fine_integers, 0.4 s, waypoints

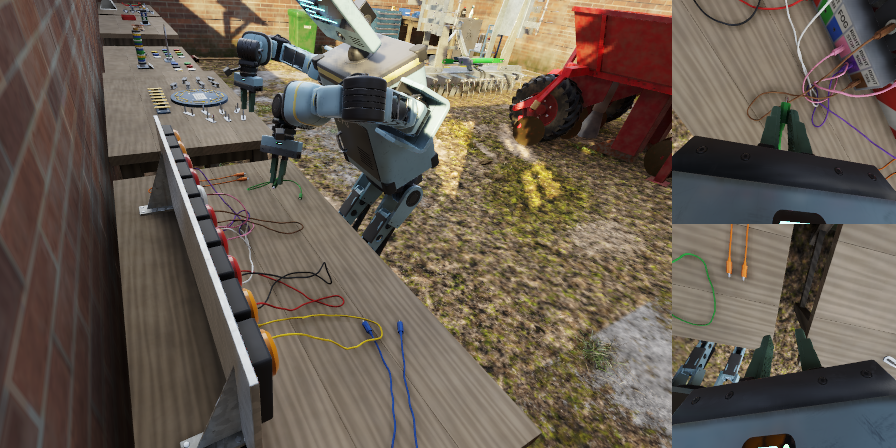R 385 -323 226, 8 2 -100, 42 -91 1, 32. L 453 180 172, 27 28 -92, 73 -68 1, 12. Base. Camera 787 1077 686, -43 -70 -57, -88 47 9
38509,-32294,22612,-30600,-6731,-1245,3178,45348,17957,17228,-26967,-11724,-5426,1184,0,0,0

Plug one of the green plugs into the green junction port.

38523,-32277,22617,-30609,-6734,-1239,3178,49946,27164,16630,-29242,-6760,-6729,0,-1,12,0
